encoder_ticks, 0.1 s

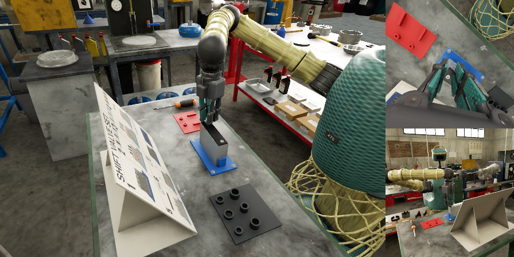R joints 121 42 76 111 -66 -90 -142, 646 -119 121, -2 -2 -100, -48 88 0, 20. Torso joints 481. Camera 876 511 554, -21 -78 -59, -97 26 1
3420,2524,2913,3315,1299,1025,427,20,481

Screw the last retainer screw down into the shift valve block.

3407,2528,2927,3316,1289,1016,315,20,482
